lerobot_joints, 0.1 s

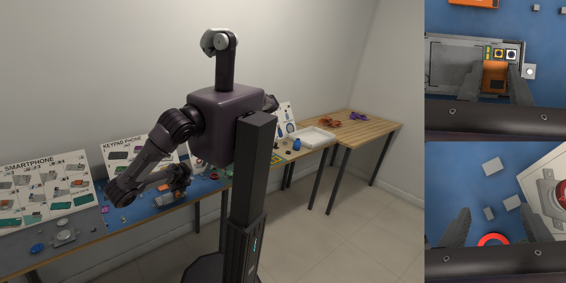R joints 23 73 -69 121 -31 -23 -125, 332 -193 875, 24 35 -91, 83 -56 0, 63. L joints 22 41 -85 114 -7 -67 -100, 311 45 836, 39 -10 -91, -25 -97 1, 31. Torso joints 855. Base. Camera -496 679 1667, 59 -67 -45, -74 -67 2
{"right_j1.pos": 22.8, "right_j2.pos": 73.2, "right_j3.pos": -69.2, "right_j4.pos": 120.8, "right_j5.pos": -31.0, "right_j6.pos": -23.4, "right_j7.pos": -125.4, "right_grip.pos": 57, "left_j1.pos": 22.4, "left_j2.pos": 40.7, "left_j3.pos": -85.4, "left_j4.pos": 113.9, "left_j5.pos": -6.6, "left_j6.pos": -67.1, "left_j7.pos": -100.0, "left_grip.pos": 28, "t1.pos": 854.7, "forward.pos": 0.0, "left.pos": 0.0, "turn_left.pos": 0.0}

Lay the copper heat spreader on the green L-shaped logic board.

{"right_j1.pos": 22.8, "right_j2.pos": 73.2, "right_j3.pos": -69.2, "right_j4.pos": 120.8, "right_j5.pos": -31.0, "right_j6.pos": -23.4, "right_j7.pos": -125.4, "right_grip.pos": 57, "left_j1.pos": 22.5, "left_j2.pos": 40.7, "left_j3.pos": -85.5, "left_j4.pos": 113.7, "left_j5.pos": -6.5, "left_j6.pos": -66.8, "left_j7.pos": -100.1, "left_grip.pos": 26, "t1.pos": 854.7, "forward.pos": 0.0, "left.pos": 0.1, "turn_left.pos": 0.0}
